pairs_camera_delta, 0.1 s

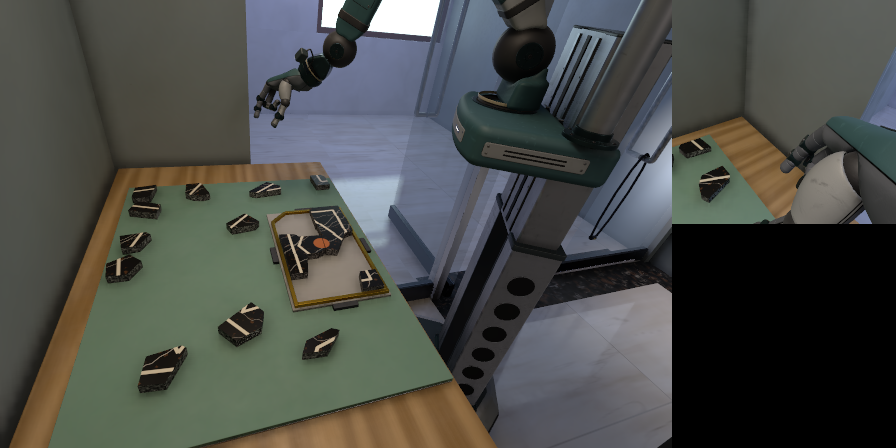R -172 -264 870, -45 88 16, -70 -46 54, 37, tips 15 11 124, 15 83 126, 6 43 74. Base. Camera 515, 11 -82 -56

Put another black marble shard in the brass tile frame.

position x=+0 y=+3 z=+2 rotation rx=+0.0 ry=+0.0 rz=+0.0 grip=+1 thumb thumb_x=+0 thumb_y=+0 thumb_z=+0 index index_x=+0 index_y=+0 index_z=+0 middle middle_x=+0 middle_y=+0 middle_z=+0 | base forward=+0 left=+0 turn_left=+0.0
